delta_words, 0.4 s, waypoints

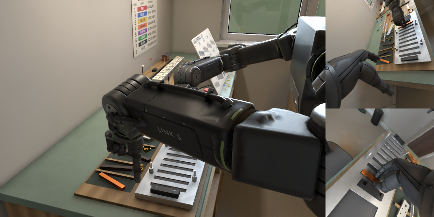R 83 471 817, 10 97 20, -27 22 -94, 8, tips 13 30 103, 19 51 104, 5 51 104, -8 34 52, -18 33 47. L -64 341 488, 0 100 0, 31 0 -95, 81, tips 13 11 103, 20 -89 104, 5 -90 105, -9 -33 56, -18 -33 50. Base. Camera 514, 0 41 91, 100 0 0

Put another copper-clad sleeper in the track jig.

R left 12 up 38 away 60 tipnear 1 cw 14 tipleft 3 open 10t499493502i501505501m500505501r500500503l501500502 L near 1t500500500i500500500m500500500r500500500l500500500 B500500500
